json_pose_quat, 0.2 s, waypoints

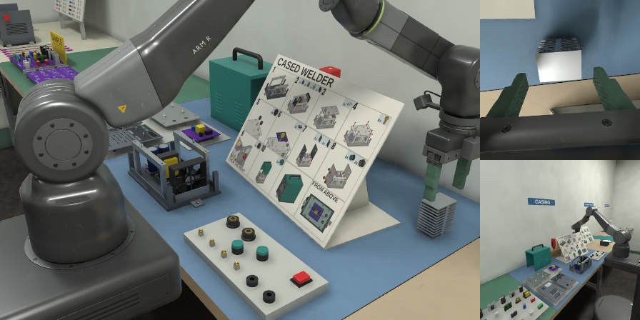R 678 -222 902, 0 0 -100, 100 -4 0, 76. Base. Camera -75 -642 1339, 51 74 -44, 83 -56 0
{"arm": {"position": [0.678, -0.222, 0.902], "rotation": [0.002, -0.720, -0.694, 0.001], "gripper": 0.076}, "base": [0.000, 0.000, 0.000]}

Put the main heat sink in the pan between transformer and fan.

{"arm": {"position": [0.678, -0.222, 0.903], "rotation": [0.001, -0.720, -0.694, 0.001]}}
